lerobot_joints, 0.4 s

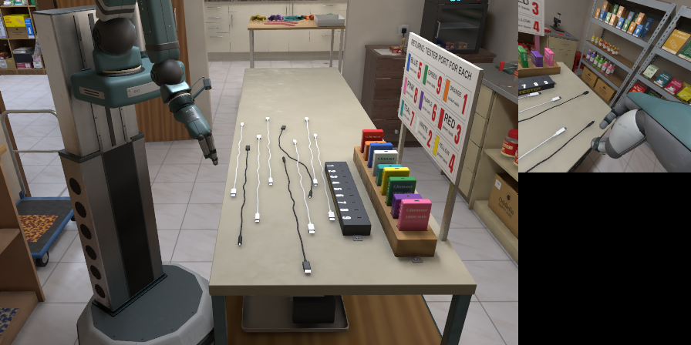R joints 14 28 145 -32 27, 464 -70 186, 17 24 -95, 81 -58 0, 10, tips 15 29 124, 15 65 126, 6 44 75. Torso joints 800. Base. Camera 1129 -803 639, -52 73 -45, 82 57 -1
{"j1.pos": 13.9, "j2.pos": 27.7, "j3.pos": 144.5, "j4.pos": -32.5, "j5.pos": 27.4, "grip.pos": 11, "thumb_x.pos": 14.8, "thumb_y.pos": 28.7, "thumb_z.pos": 124.3, "index_x.pos": 15.1, "index_y.pos": 64.5, "index_z.pos": 125.6, "middle_x.pos": 6.3, "middle_y.pos": 43.6, "middle_z.pos": 74.6, "t1.pos": 800.3, "forward.pos": 0.0, "left.pos": 0.0, "turn_left.pos": 0.0}

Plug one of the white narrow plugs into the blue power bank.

{"j1.pos": 13.8, "j2.pos": 27.7, "j3.pos": 144.5, "j4.pos": -32.5, "j5.pos": 27.5, "grip.pos": 11, "thumb_x.pos": 14.8, "thumb_y.pos": 28.5, "thumb_z.pos": 124.3, "index_x.pos": 14.8, "index_y.pos": 65.1, "index_z.pos": 125.7, "middle_x.pos": 6.2, "middle_y.pos": 43.5, "middle_z.pos": 74.8, "t1.pos": 800.3, "forward.pos": 20.1, "left.pos": 2.4, "turn_left.pos": 14.1}
